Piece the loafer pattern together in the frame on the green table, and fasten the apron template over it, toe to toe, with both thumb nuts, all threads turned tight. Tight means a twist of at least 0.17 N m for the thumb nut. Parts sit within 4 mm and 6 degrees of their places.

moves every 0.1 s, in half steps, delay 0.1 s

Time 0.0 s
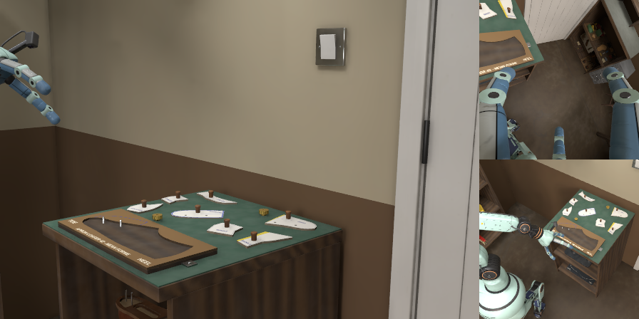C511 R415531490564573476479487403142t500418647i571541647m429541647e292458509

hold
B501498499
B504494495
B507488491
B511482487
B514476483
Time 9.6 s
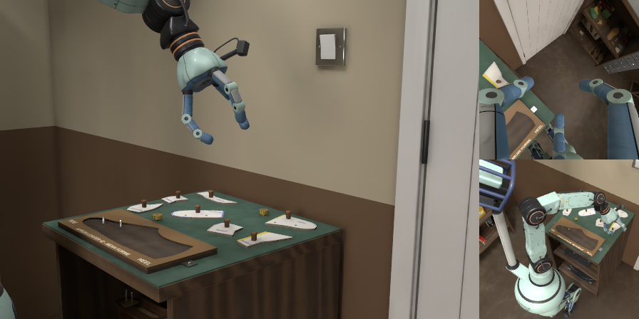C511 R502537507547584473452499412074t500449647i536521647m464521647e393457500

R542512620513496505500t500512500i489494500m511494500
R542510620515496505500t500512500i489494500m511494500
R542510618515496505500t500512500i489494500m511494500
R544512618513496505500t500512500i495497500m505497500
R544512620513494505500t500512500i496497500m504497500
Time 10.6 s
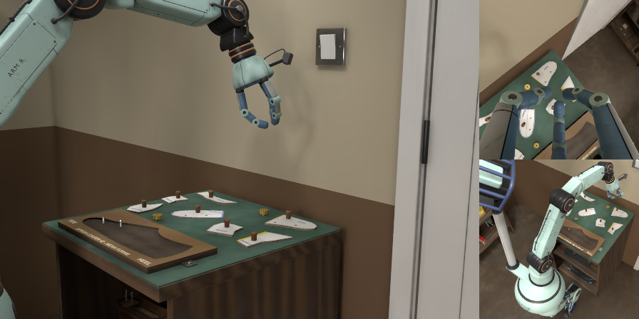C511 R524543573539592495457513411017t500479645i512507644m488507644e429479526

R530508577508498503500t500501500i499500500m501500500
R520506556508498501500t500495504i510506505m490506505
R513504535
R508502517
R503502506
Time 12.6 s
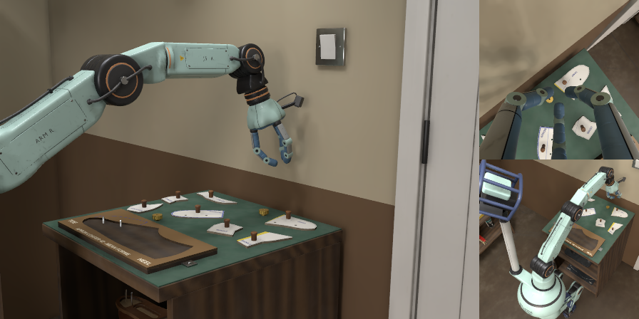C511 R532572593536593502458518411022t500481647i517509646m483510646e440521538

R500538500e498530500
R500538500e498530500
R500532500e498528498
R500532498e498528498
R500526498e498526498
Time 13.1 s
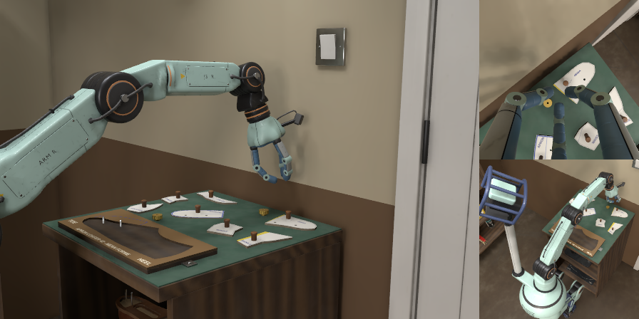C511 R531580593536593502458518411022t500481647i517509646m483510646e440527538

R500514498e498518498
Re498510500
R500498500
hold
hold
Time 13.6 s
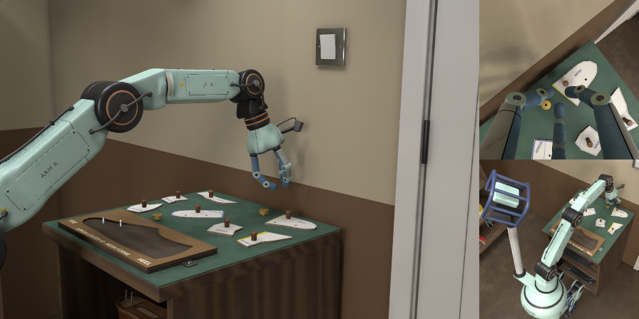C511 R531584592536593502458518411022t500481647i517509646m483510646e440531538

hold
E506500
E528500
E560500
E593500
E617500
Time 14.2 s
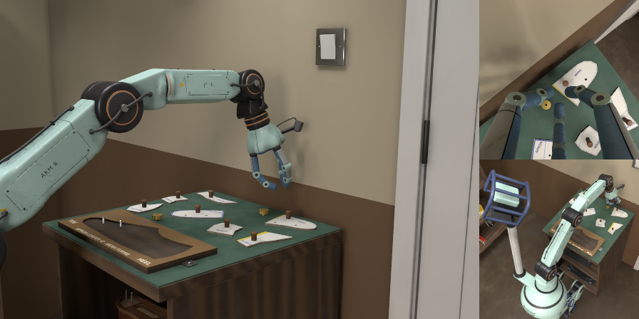C511 R531584592536593502458518411022t500481647i517509646m483510646e440531538

E628500
E621500
E599500
E564500
hold
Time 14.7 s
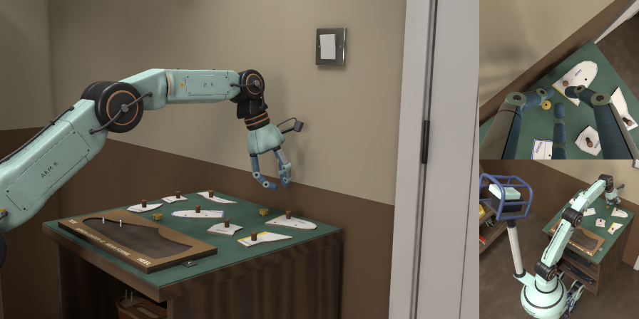C511 R531584592536593502458518411022t500481647i517509646m483510646e440531538

hold
hold
hold
hold
hold
R504512496
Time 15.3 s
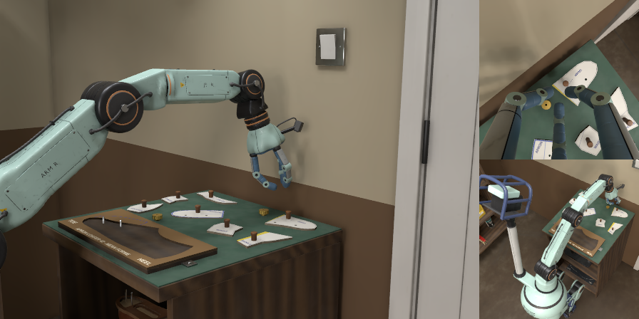C511 R531584592536593502458518411022t500481647i517509646m483510646e440531538

R511526491
R518542487
R523554483501502499500
R516556488
R508552494
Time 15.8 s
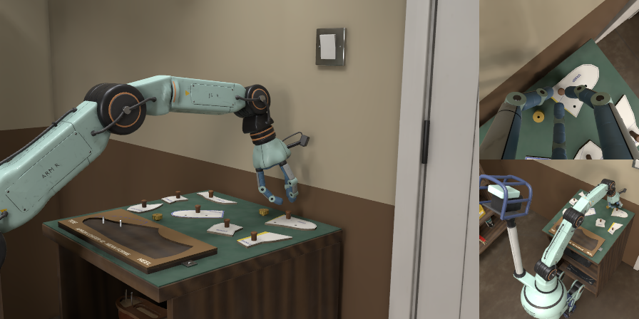C511 R536594589537593502457519412022t500481647i517509646m483510646e442532537

R501540499
R500526500
R500512500
hold
hold
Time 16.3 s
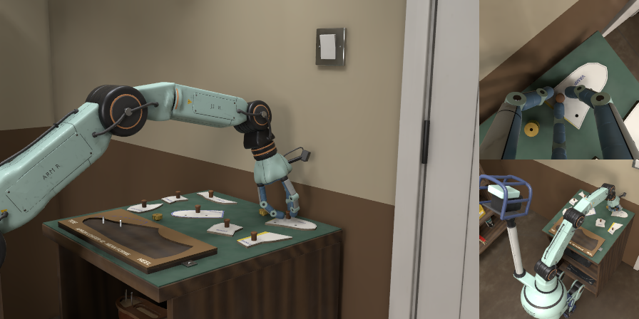C511 R536601589537593502457519412022t500481647i517509646m484509646e442533537

hold
Rt500505500i496498500m503498501
hold
Rt500505500i496498500m503498501
Rt500505500i496498500m504498500
Rt500505500i499500500m504498500
Rt500502499i498499499m502499499
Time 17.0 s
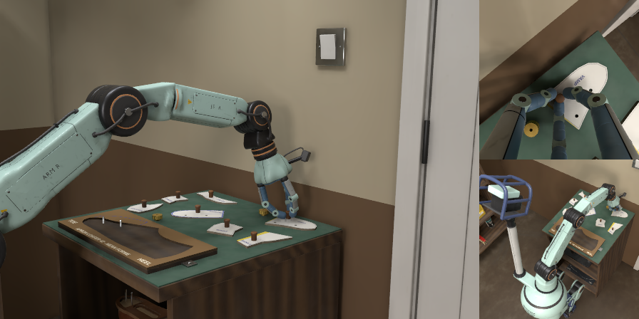C511 R536602589537593502457519412012t500487647i513508647m488507647e442533537

Rt500504497i493496496m506496496
hold
R497490500t500503498i495497497m504497497
R491472498m504498498
R477452492500484500500
R456438486500458500500i496497498
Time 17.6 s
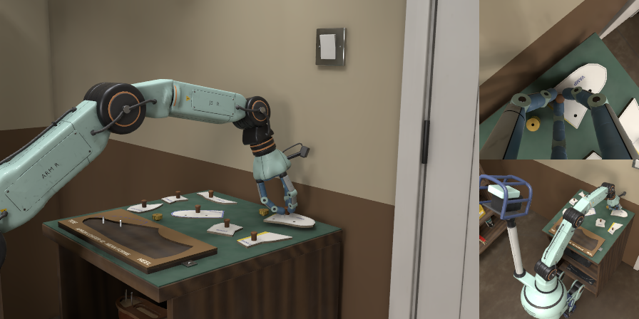C511 R534596588537593504461519410011t500488646i512507646m488506646e440529535

R433442482500434500500
R414466475499420501500t500504498i495496497m506498497
R403486473499414501500t500505498i494496497m507497497
R398496472500412500500
R400498473501414501500
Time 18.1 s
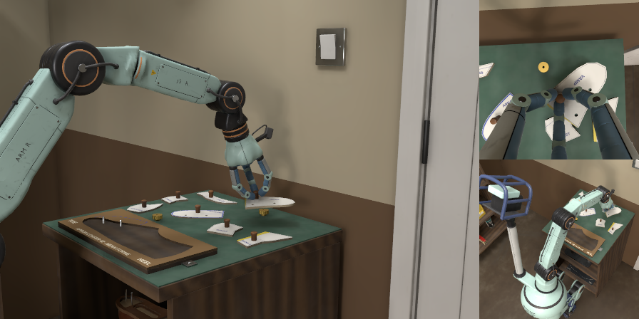C511 R510587582526593527532518407011t500488646i512507646m489506646e422509520

R401498474500412503500
R401500474499412501500
R401500474499412501500
R400498476499412504500
R400498476499412504500
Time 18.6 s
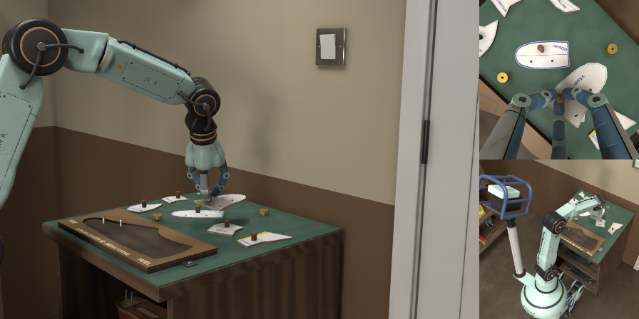C511 R485587576502593537587517453010t500488646i512507646m489506646e412502513

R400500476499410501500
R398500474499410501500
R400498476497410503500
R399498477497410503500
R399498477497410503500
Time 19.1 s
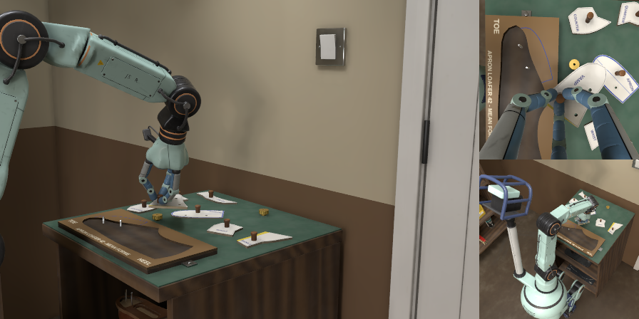C511 R457587570475593525593517532010t500488646i512507646m489506646e404499509

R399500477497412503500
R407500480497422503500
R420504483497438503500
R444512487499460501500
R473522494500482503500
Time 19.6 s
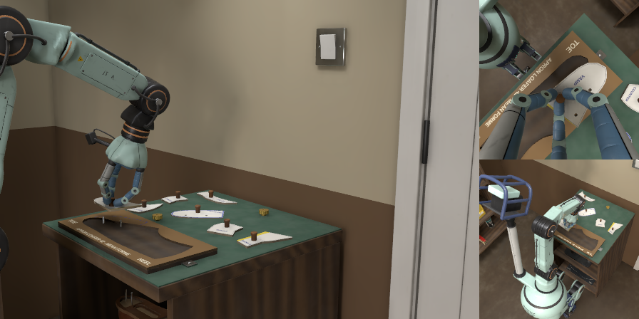C511 R432587564464593502551518584010t500488646i512507646m489507646e398497505

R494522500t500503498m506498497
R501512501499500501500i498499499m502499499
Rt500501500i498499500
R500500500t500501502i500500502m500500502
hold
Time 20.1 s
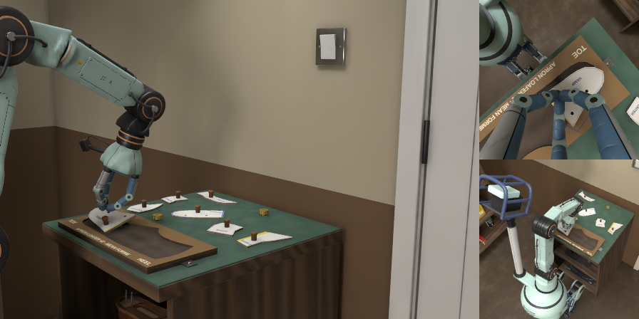C511 R430591563463593500547519586001t500491645i508504644m493504644e398497505

Rt500502501i499500502m501499502
Rt500498501i504502501m496502501
R511496500t500489500i508505500m491505500
R524490500
R535484500
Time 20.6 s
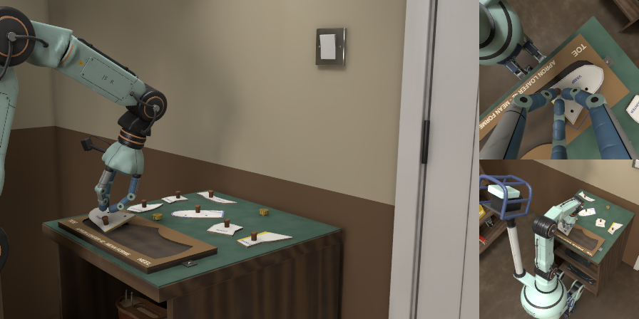C511 R432590563464593500547519586013t500485647i513507646m488507646e398497505

R544482500
R540484498
R528488499
R514494499
hold
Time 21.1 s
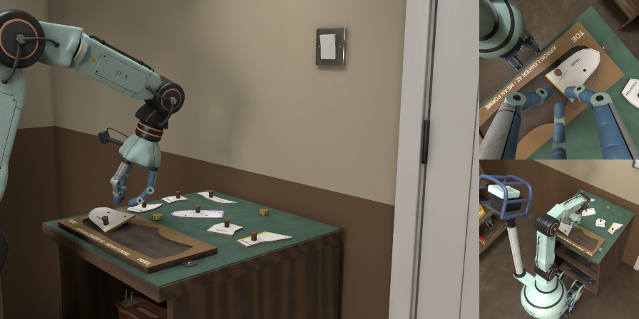C511 R441586563463593500547519586022t500481647i516509646m484510647e402499508

hold
R490498496495534490500
R480498492489568482500
R473496488491584481500
R473498488494590483500
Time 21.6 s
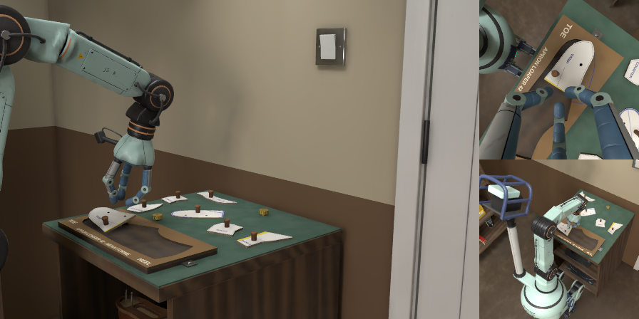C511 R439586562472596506574517565022t500481647i516510646m484510647e397497504

R475500488498590485500
R475500488501590487500
R473498488505592491500
R473500488511592494500
R473502488517592496500
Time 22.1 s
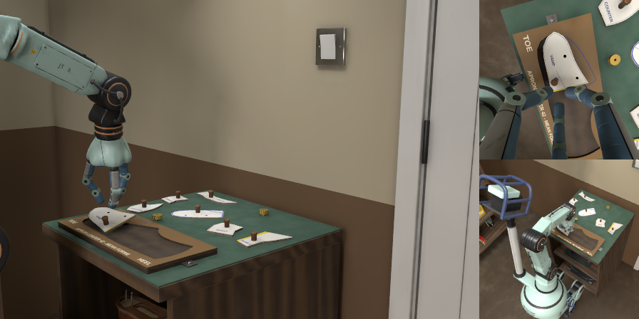C511 R431586559498597522597507477022t500481647i516510646m484510647e379495482

R474504490520590499500
R479510494523590502500
R483516498526584505500
R490520502523566505500
R499520504517546502500
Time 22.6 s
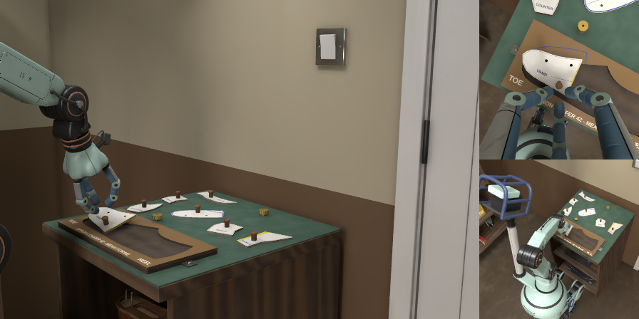C511 R427588558518592535558518421022t500481647i516510646m484510647e375498467

R502512504510524501500
R501504501504508501500
R500500500
hold
R501500501
R505506507
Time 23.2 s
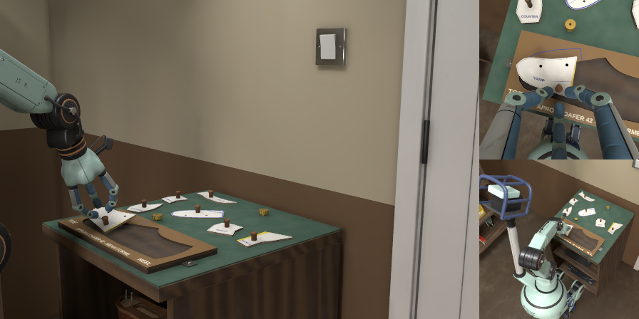C511 R427590559523590537545524414022t500481647i516510646m484510647e376499464

R506514511
R506524514
R506528514501500499500
R505524507
R501518501
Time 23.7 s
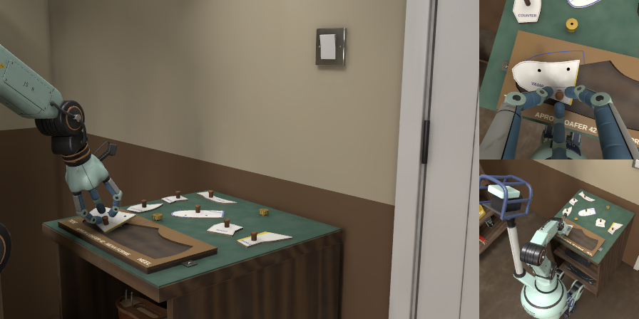C511 R429595562523590537545524414022t500481647i516510646m484510647e379497470

R500510500
hold
hold
hold
Rt500505500i496498500m504498500
